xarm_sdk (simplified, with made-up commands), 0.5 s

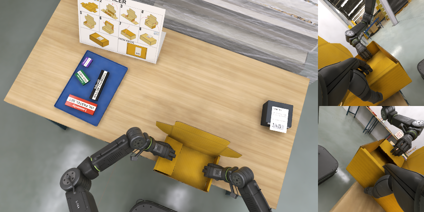R 457 -97 817, 0 -1 -100, -10 99 -1, 6, tips 14 31 105, 17 48 104, 3 51 104, -11 52 101, -24 52 92. L 457 133 869, 0 -18 -98, -4 98 -18, 58, tips 13 -5 105, 18 -74 105, 3 -76 105, -10 -72 102, -23 -69 93. Base. Camera 311 113 2165, 26 9 -96, 36 -93 1
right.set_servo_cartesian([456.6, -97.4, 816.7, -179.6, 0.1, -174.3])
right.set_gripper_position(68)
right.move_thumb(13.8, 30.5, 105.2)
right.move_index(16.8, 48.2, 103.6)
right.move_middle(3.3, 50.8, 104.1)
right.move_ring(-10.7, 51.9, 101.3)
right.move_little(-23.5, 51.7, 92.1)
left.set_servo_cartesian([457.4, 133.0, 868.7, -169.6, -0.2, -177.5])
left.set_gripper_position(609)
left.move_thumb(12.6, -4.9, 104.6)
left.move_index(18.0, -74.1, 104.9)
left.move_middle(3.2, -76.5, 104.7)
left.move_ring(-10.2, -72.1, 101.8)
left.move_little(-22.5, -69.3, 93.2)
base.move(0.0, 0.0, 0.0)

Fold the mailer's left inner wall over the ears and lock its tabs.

right.set_servo_cartesian([456.8, -96.3, 813.4, -180.0, 0.0, -174.2])
right.set_gripper_position(4)
right.move_thumb(13.9, 47.7, 99.1)
right.move_index(16.7, 43.5, 101.8)
right.move_middle(3.3, 50.7, 104.1)
right.move_ring(-10.7, 51.8, 101.3)
left.set_servo_cartesian([458.3, 138.6, 839.8, -180.5, -0.2, -181.6])
left.set_gripper_position(527)
left.move_thumb(12.6, -12.5, 104.6)
left.move_index(17.4, -73.2, 105.3)
left.move_middle(3.2, -76.4, 105.2)
left.move_ring(-10.7, -68.6, 101.8)
left.move_little(-23.1, -69.1, 91.3)
